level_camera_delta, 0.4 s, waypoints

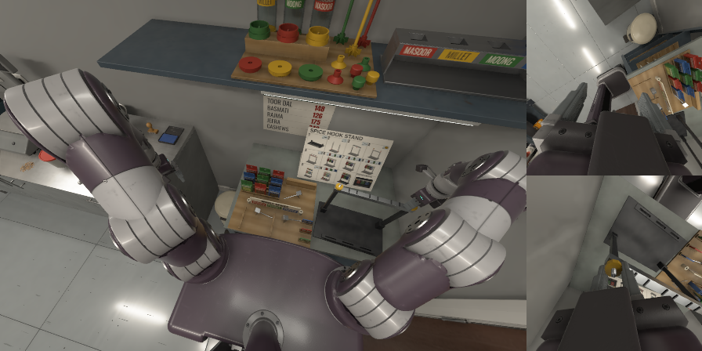R 578 699 302, 0 100 2, -92 1 -39, 27. L -337 590 331, -1 100 0, 81 0 59, 94. Base. Camera 982, 0 85 53, 100 0 0

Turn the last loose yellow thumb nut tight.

R498500496499508500473 L500500499500500500500 B500500500
